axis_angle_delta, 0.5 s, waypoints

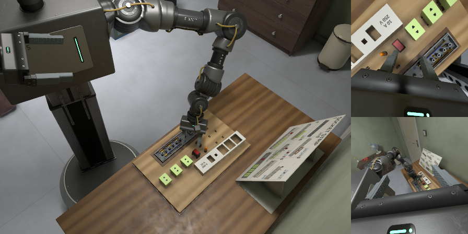R 310 23 692, 7 95 -29, 99 -10 -8, 110. L 343 398 78, 31 -24 -92, -63 -78 -1, 58. Camera 862 21 1157, -51 29 -81, 45 89 3

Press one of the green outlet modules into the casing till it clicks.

right position: 0.0 0.0 0.0
left position: 5.6 -4.7 -0.2; rotation: 0.01 0.04 -1.00 33.7
